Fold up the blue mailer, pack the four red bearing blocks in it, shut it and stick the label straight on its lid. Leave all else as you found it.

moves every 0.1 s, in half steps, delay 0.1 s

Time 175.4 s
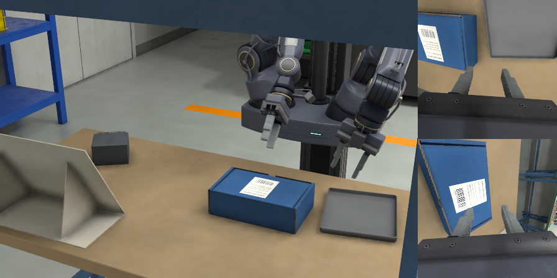C523 R537663629469573439467432435050e569562717 L584669597466594502583531453050e637570652

hold
hold
L498498506
L498496506
hold
hold
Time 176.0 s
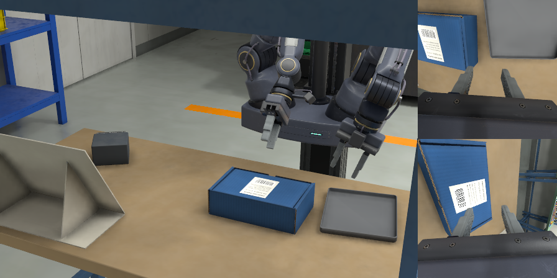C523 R537663629469573439467432435050e569562717 L584669597466594502583531453050e637570652

hold
hold
hold
hold
hold
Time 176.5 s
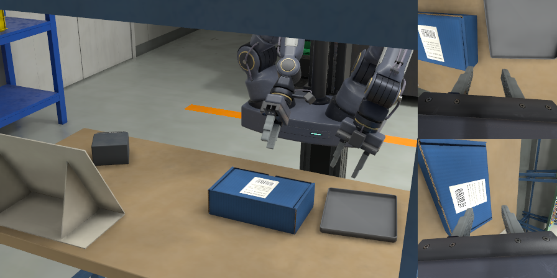C523 R537663629469573439467432435050e569562717 L584669597466594502583531453050e637570652

hold
hold
